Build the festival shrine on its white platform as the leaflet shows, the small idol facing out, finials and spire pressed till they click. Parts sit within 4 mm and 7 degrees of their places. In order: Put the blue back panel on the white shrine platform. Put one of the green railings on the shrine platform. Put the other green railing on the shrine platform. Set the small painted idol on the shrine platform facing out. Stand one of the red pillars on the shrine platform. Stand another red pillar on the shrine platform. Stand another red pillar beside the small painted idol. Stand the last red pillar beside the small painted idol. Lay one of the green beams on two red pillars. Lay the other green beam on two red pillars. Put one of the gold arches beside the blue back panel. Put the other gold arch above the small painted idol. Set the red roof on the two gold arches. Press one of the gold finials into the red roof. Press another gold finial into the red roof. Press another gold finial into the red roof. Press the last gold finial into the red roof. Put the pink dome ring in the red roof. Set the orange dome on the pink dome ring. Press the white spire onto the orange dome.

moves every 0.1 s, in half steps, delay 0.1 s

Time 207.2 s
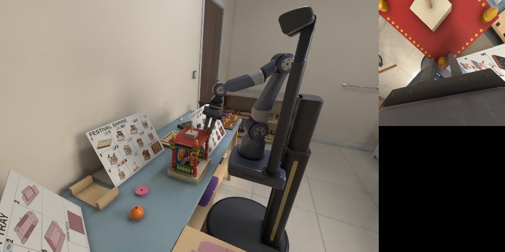C523 R528601478479597485442500582032e617510489

R499408502502524497540
R489406498501530494540
R473418495500534493540
R443450486500536493534
R420484476501534494500
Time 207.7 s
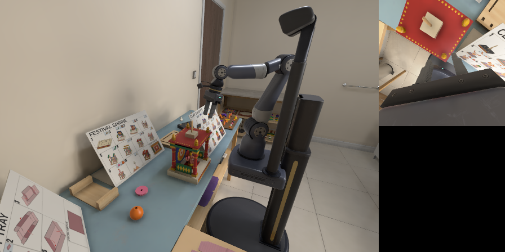C523 R525578477479597491463501593051e620510491

R406510472501532494500
R403522470500530496500
R402530468500530496500
R408534466500528496500
R411540461499530497500
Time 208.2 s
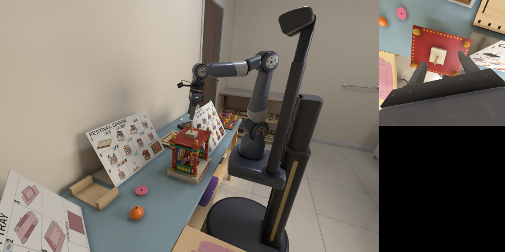C523 R503579470483599498490501600076e592508487

R419546457499530497500
R426552452499530497500
R431558448498530496500
R442562445497530498500
R449568442497530498500
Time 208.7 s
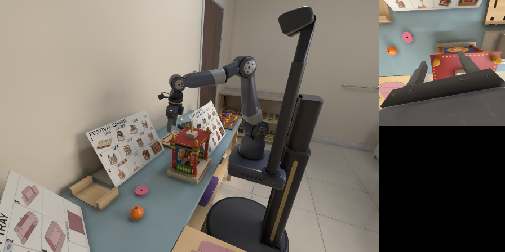C523 R478593457489599503522500597076e564515478

R453572440495530497500
R455572439495528497500
R457570440497528498500
R457570440497528498500
R455572439495528497500
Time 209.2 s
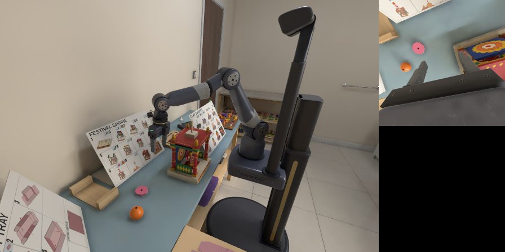C523 R464613440493600503549501587076e544529467

R455572439496528495500
R456572438498528496500
R456572438497530498500
R461574445497530498500
R469574455497526498500
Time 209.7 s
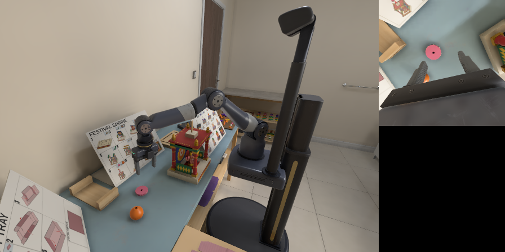C523 R451634423498600502571500570076e527552456

R482568472497518498500
R495552492498510499500
R502530501
R501508503499500502500
hold
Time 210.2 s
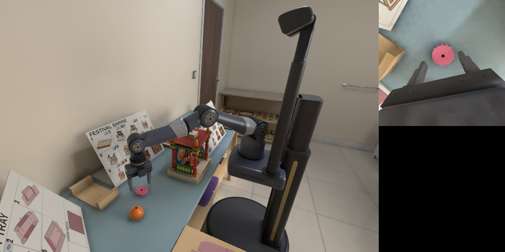C523 R447650416500600501581499558076e521569451

hold
hold
hold
R504496500
hold
R504496500
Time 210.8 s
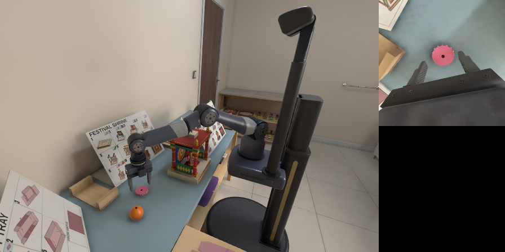C523 R447650417500600501581500559076e521568451

hold
hold
hold
R503512502498500499500
R505526503
R505528503
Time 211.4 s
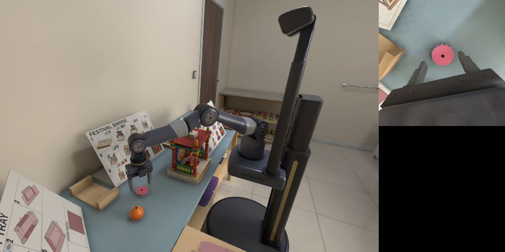C523 R447651417500600500581500559076e521568451

R503520502
R502516501
R502514501
hold
hold
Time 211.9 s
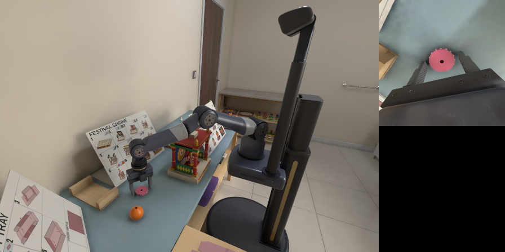C523 R447657417500600500581500559076e520571451

R502498501500500500460
R502498501500500500460
R502498501500500500460
R503498499499500502460
R503498499499500502460
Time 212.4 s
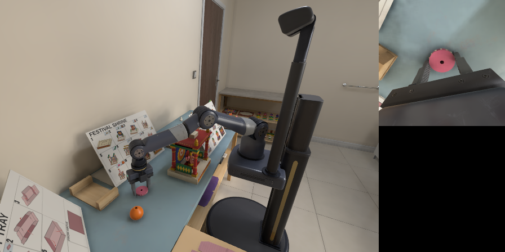C523 R447657417500600500581500559055e520571451

R502498501500500500490
R502494501500500500490
R503472502500500500490
R505446503
R511422509
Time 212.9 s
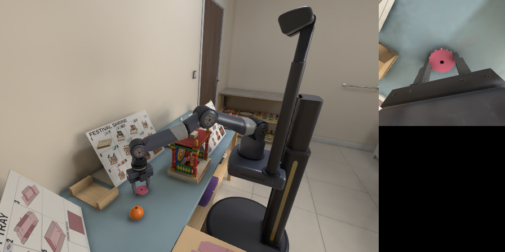C523 R447655417500600500581500559054e521569451

R519408519
R532406532
R541410540
R545412542
R545410542
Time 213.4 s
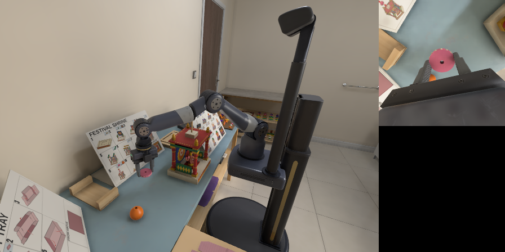C523 R453632423500600499581501559054e528550456

R544412544
R544412544
R545412542
R545414542
R546416547
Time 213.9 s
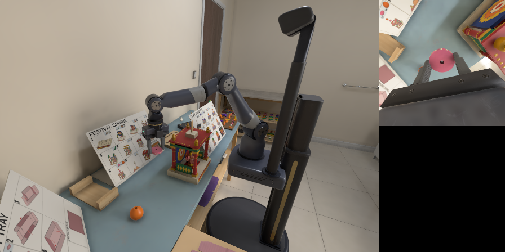C523 R464610433500600499581501559054e542531465

R551418551
R556424554
R558432557
R561440561
R566448564503500499500
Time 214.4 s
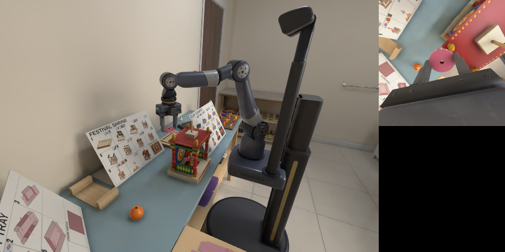C523 R479587448500600499581501559054e559518475

R567454567
R568456568
R570460569
R565470566
R542502542
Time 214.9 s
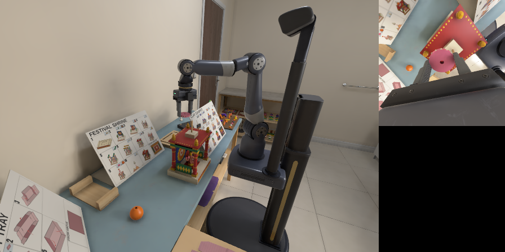C523 R497574466500600500581500559054e580510484

R517530518
R502528504
hold
hold
R501498503
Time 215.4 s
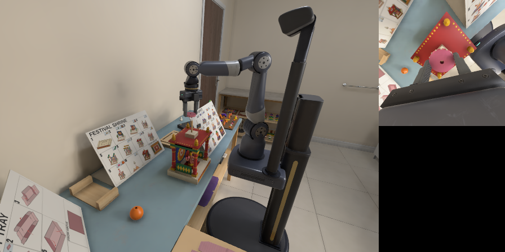C523 R503577472500600501581500559054e586509486

R503500499
R506504487
R511506474499500502500
R512508472
R512510477
R506512487
